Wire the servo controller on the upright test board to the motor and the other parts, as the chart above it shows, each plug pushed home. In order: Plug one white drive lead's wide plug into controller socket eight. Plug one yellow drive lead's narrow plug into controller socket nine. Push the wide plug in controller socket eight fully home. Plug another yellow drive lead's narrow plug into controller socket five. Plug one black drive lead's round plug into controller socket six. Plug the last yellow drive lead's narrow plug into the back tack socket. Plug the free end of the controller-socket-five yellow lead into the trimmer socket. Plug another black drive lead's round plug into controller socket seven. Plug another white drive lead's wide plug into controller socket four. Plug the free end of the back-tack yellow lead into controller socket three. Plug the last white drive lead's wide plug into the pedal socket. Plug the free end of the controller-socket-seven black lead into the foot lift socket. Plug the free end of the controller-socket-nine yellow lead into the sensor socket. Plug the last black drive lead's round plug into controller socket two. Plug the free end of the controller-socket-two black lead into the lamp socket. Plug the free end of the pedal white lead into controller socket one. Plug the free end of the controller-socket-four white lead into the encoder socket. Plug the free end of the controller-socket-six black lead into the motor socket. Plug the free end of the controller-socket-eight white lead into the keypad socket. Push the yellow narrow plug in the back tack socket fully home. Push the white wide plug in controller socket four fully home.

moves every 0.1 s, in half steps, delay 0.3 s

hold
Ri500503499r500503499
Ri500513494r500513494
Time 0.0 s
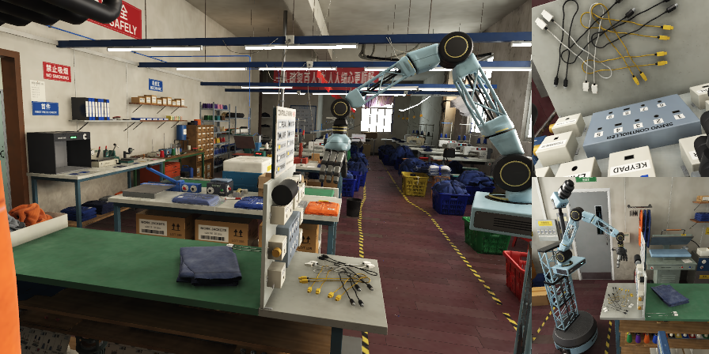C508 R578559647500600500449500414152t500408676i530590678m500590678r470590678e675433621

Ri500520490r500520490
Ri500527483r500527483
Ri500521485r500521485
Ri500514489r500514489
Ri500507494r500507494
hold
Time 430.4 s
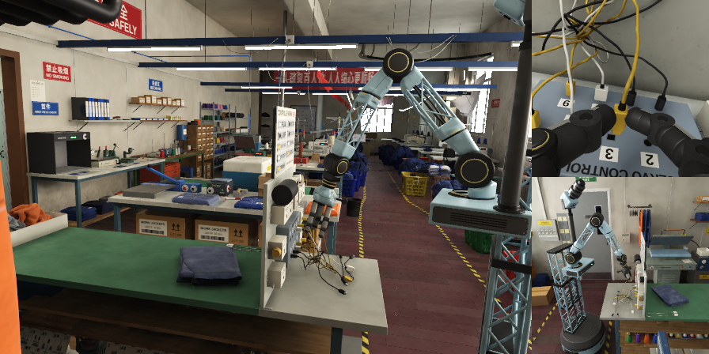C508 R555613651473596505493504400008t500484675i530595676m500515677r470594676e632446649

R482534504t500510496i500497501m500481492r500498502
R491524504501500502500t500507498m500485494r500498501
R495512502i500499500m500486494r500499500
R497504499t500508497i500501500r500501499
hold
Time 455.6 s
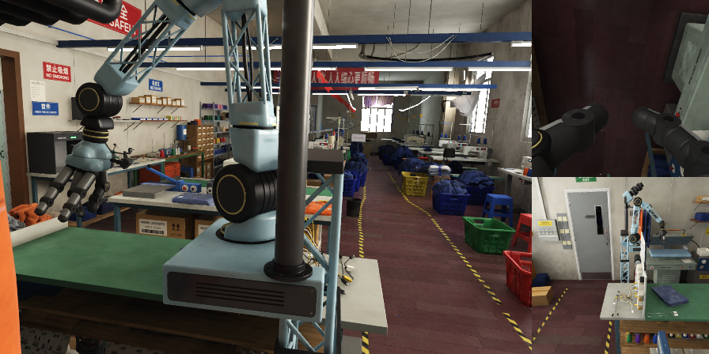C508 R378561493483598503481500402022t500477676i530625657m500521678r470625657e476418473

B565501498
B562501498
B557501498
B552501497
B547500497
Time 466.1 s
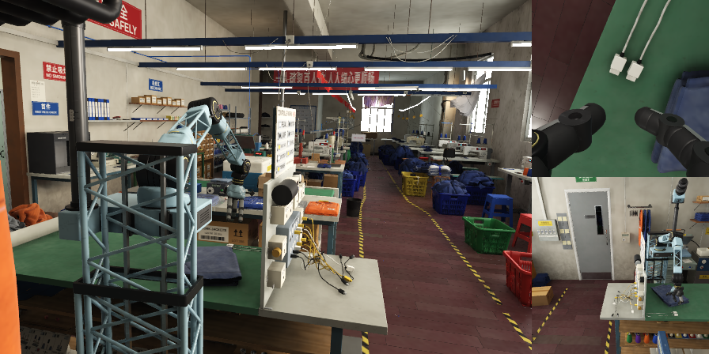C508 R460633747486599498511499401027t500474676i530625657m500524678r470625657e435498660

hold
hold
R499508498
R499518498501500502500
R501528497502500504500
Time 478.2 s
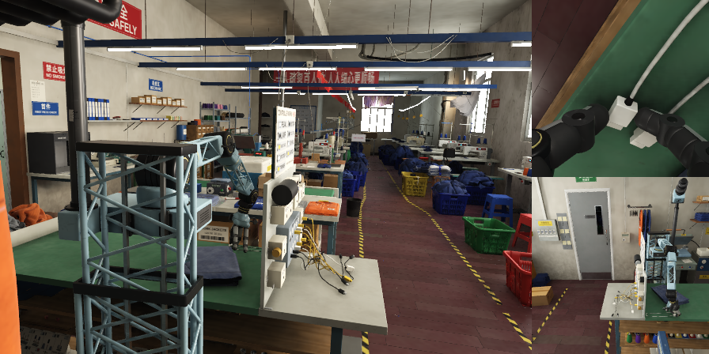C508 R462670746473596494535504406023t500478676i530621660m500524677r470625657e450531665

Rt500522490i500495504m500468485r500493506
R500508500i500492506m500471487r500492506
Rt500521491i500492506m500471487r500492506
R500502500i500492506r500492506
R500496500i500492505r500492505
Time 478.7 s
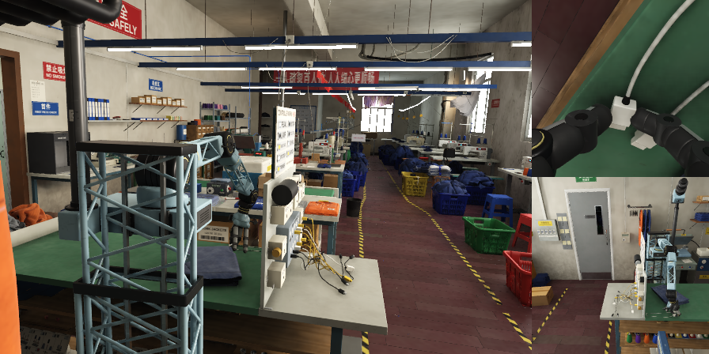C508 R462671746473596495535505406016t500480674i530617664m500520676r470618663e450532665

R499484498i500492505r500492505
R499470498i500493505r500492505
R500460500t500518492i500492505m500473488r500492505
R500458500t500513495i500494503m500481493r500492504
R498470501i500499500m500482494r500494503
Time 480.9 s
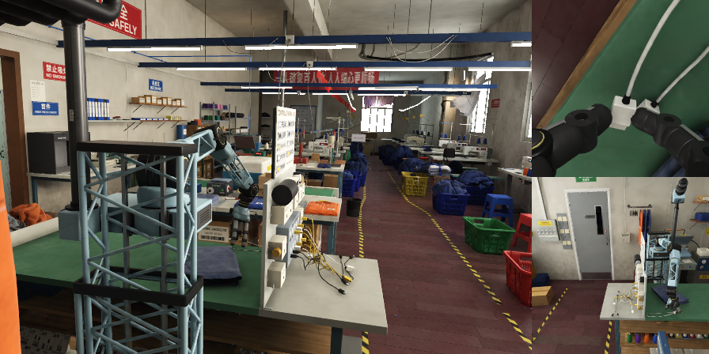C508 R462662746472596495535505406017t500480675i530597676m500520677r470594676e438527667

R494478492
R490464487
R487446486500494500500
R486434482500486500500
R485424480500476500500t500510496m500486495
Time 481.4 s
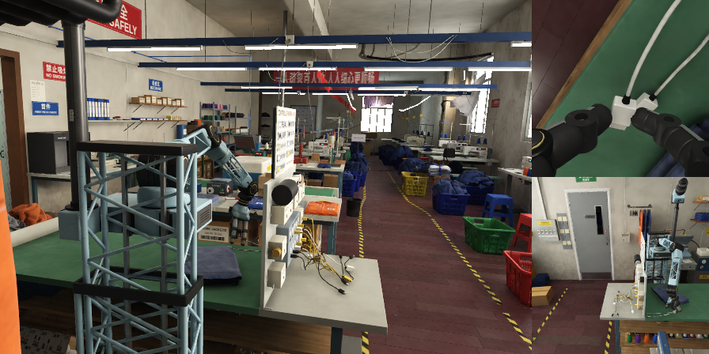C508 R461658745472596495535505406017t500480675i530597676m500520677r470594676e434525667

R483418481498462501500
R484416483496446502500t500512496m500483494
R485418487496434500500t500514494m500479492
R488418488497424499500t500517493m500476490e476468491
R486416489497418499500t500519492m500473488e473470492
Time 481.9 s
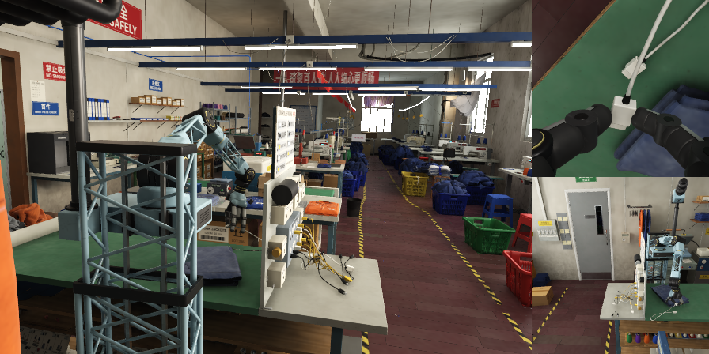C508 R457637740475596488560506420017t500480675i530597676m500520677r470594676e428507663

R487416490496418500500t500521491m500470487
R492416492496418500500
R497414493497416499500m500470486
R501414493497416497500
R504414494497416497500
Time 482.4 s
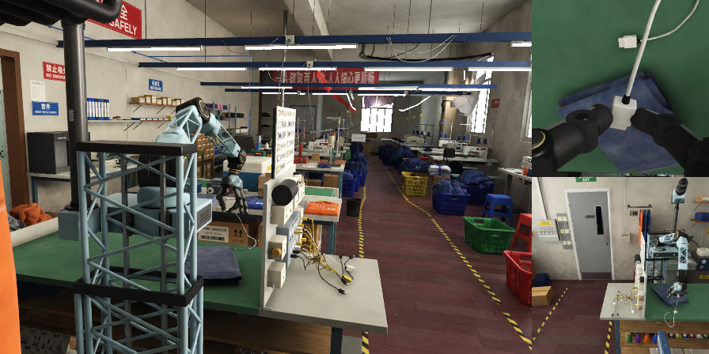C508 R454615737490596473598504480016t500481675i530597676m500520677r470594676e422496660

R505414496497418497500
R507414495497418497500
R507414495498418496500
R507414495499418498500
R508414492499418498500
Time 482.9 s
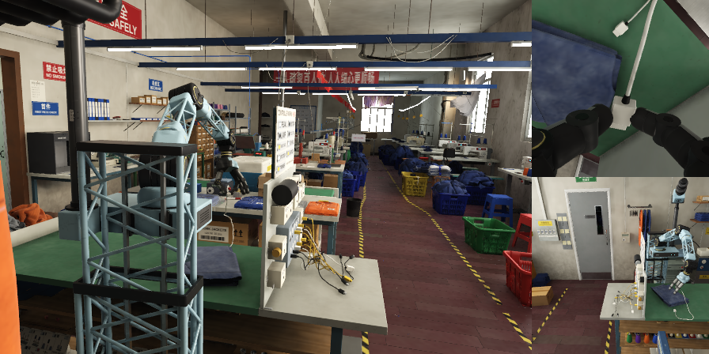C508 R456592735514595473584503554016t500481675i530597676m500520677r470594676e416480652

R509414492500418496500
R508414492500418496500
R507414490501420497500
R509414492501420497500
R511414491501420497500
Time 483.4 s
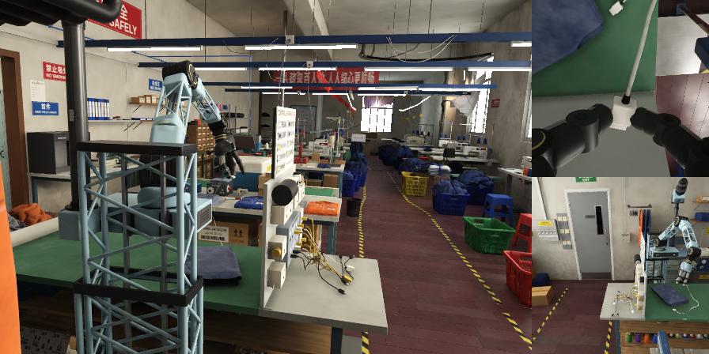C508 R458571734530595489530502595016t500481675i530597676m500520677r470594676e414463639

R511414491501420497500
R511418491502422499500
R514422492500426500500
R514424492500428500500
R512426493503432501500
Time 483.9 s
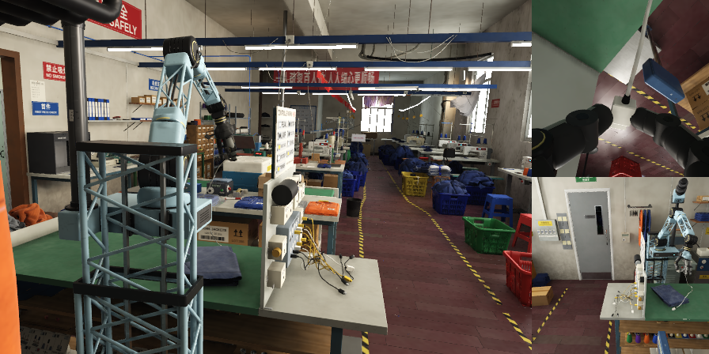C508 R461546732530594516450501587016t500481675i530597676m500520677r470594676e423440614

R512426493503436501500
R511426491501442502500
R509424490501450502500
R505426487501464502500
R502424484500476500500
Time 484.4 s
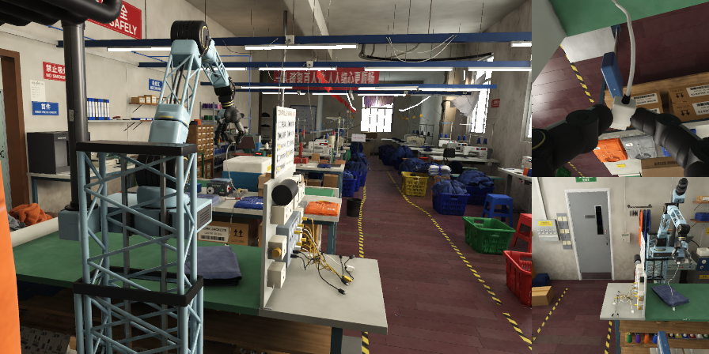C508 R463526731515594531409501541016t500481675i530597676m500520677r470594676e434431599

R496428482500488500500
R496432480
R494440472t500520491m500471487
R493446464t500514494i500498500m500479492r500498501
R489458455t500509497i500498501m500488496r500497501
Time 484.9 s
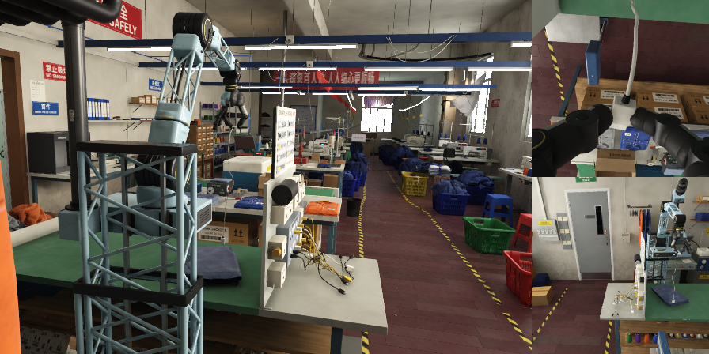C508 R463507726509594534402501522016t500481675i530597676m500520677r470594676e436428590

R487468445i500498501r500499501
R485478435t500509497i500498500
R485486426i500499500r500501499
R483492422t500511496m500484494r500501499
R483494420t500514494m500480492
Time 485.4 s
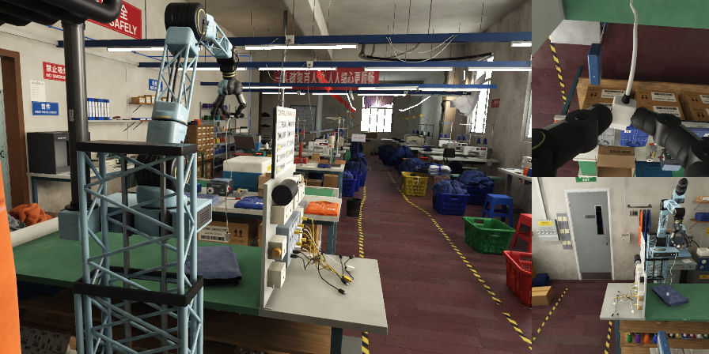C508 R460496713509594534403501522017t500480675i530594677m500520677r470593677e432423576

R483494420t500516493m500477490
R483492422t500518492m500474488
R483492422t500520491m500471487
R483494420t500521491m500470486
R483494420
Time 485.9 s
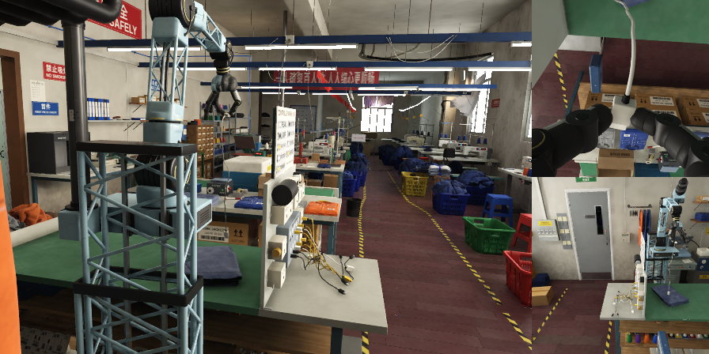C508 R456495694509593535403501522016t500480675i530594676m500520677r470594676e426419559

R483494420
R482494425
R483494427
R485494437
R488496448
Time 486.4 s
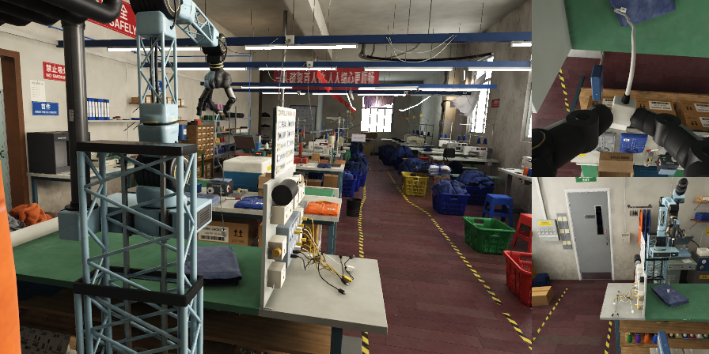C508 R452493673509593535403501522016t500481675i530594676m500520677r470594676e419418538

R493498464t500520491m500471487
R495498478t500517493i500499500m500475489
R497498488t500512496i500498501m500483494r500498501
Rt500509497m500488496
Rr500499500
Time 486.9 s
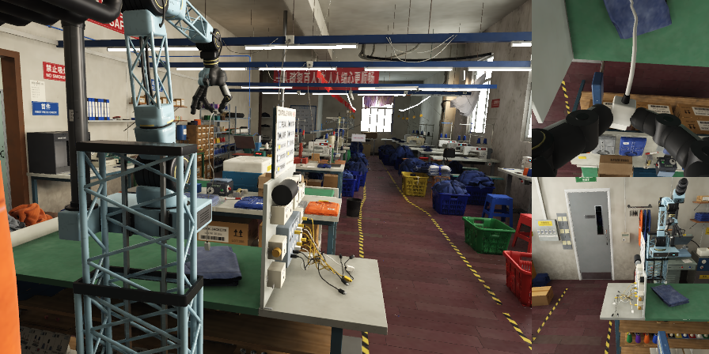C508 R448492658509594534403501522016t500481675i530594677m500520677r470594676e414420522

R501500502498498501500i500501500r500501500
hold
hold
hold
hold
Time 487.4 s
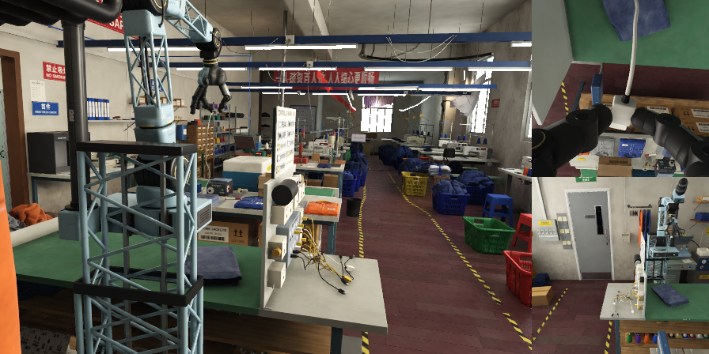C508 R448492658508594534402501522017t500480675i530594677m500520677r470593677e414420522

hold
B499500502
B498500508
B497500515
B495500521
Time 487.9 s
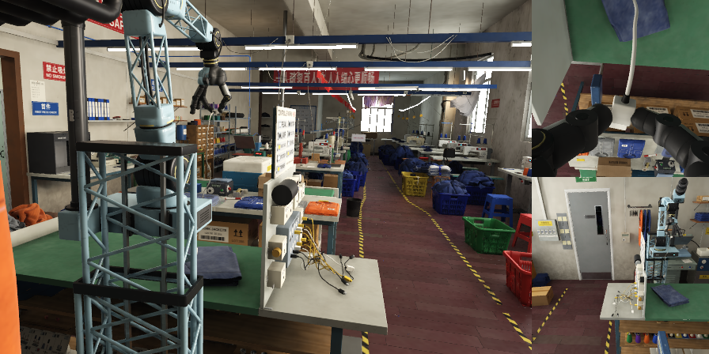C508 R448492658508594533402501521017t500480675i530594677m500520677r470594677e414420522

B494500527
B492500533
R499500498 B491500539
B489500545
B488499551
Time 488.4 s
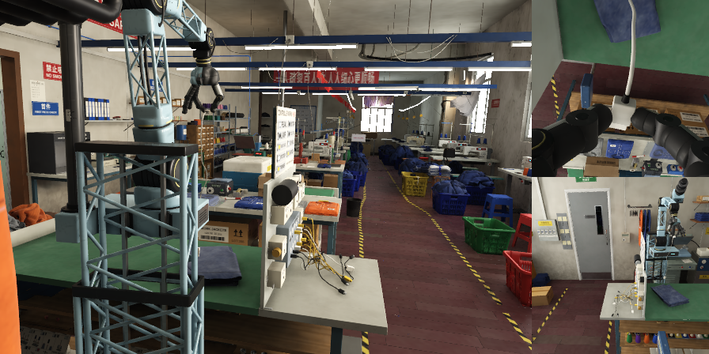C508 R437492657505594534401501513017t500480675i530594677m500520677r470594677e414420519

B487499556
R498498501 B486499560
B484499564
R499500498 B483499568
B483499571
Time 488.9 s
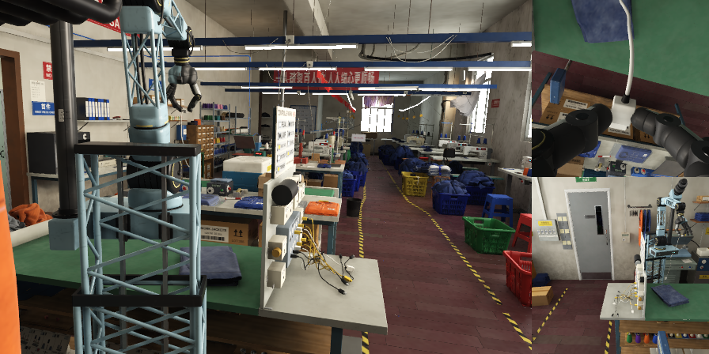C508 R414492652499594534400501496017t500480675i530594677m500520677r470594677e415420513

B483499574
B482499577
B481498579
B480498581
B481498580
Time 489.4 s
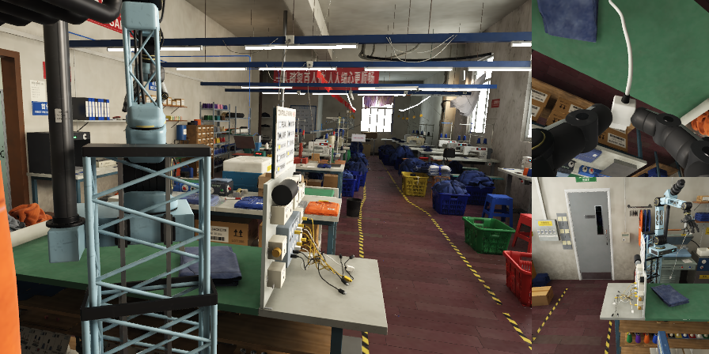C508 R378492635489594533405501467017t500480675i530594677m500520677r470594677e420420502

B481498580
B481498580
B481498580
B481498578
B481498576
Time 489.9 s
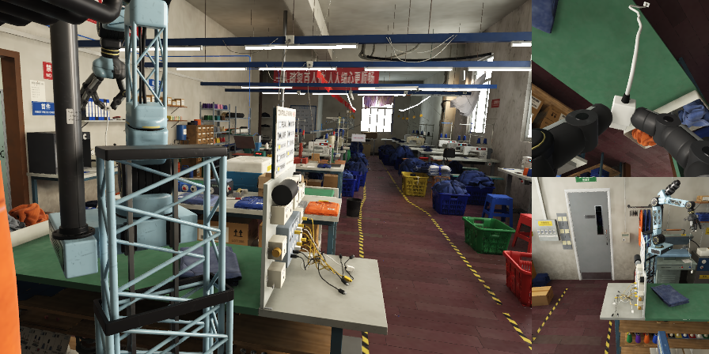C508 R350492611481594529418501443017t500480675i530594677m500520677r470594677e426420494

B482499574
B483499572
B484499569
B485499566
B485499561
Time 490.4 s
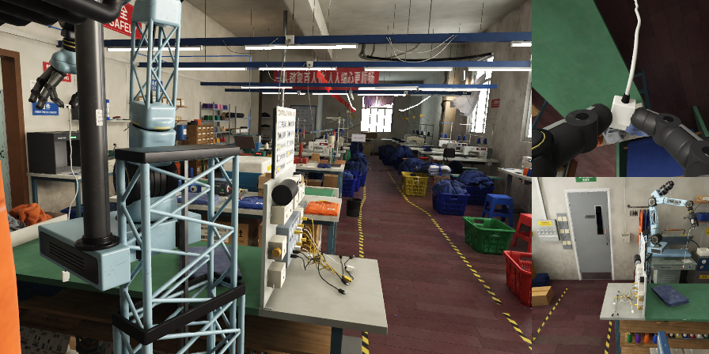C508 R328492574473594521440501420017t500480675i530594677m500520677r470594677e437420487

B486499557
B488499552
B489499546
R499500503 B490499540
B492499535
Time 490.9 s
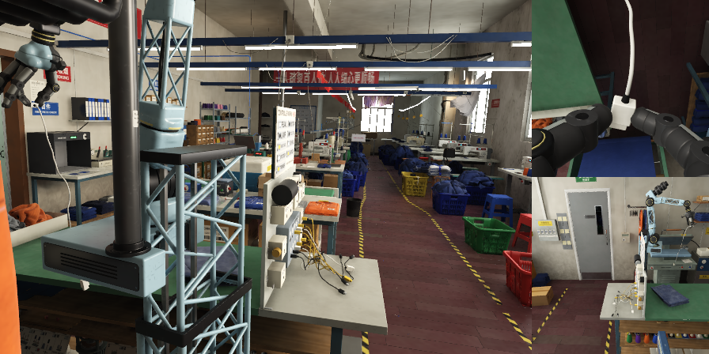C508 R320492545469594515459501409017t500480675i530594677m500520677r470594677e445420484

B494499529
B495499523
R499500503 B496499516
R502500504 B498499510
B499499504
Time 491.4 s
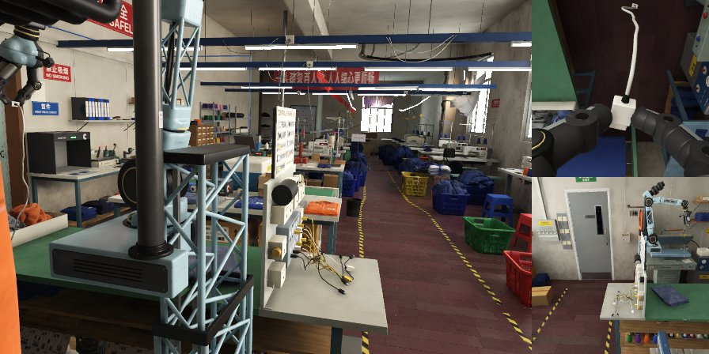C508 R318492529467594511470501405017t500480675i530594677m500520677r470594677e450420483

B495499501
B488499500
B481499498
B473500496
B466500494
